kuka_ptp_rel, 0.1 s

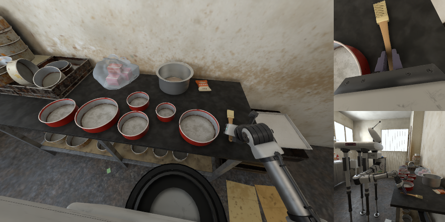R joints 115 75 -89 135 63 -71 31, 594 -272 803, 56 -10 -83, -20 -98 -2, 16. Torso joints 538. Base. Head 8 50. Camera 246 10 1326, 64 9 -77, 14 -99 0

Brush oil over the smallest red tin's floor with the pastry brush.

PTP_REL {A1 -1.68, A2 1.34, A3 2.33, A4 0.05, A5 2.28, A6 -1.67, A7 2.91}
GRIP(0.0)
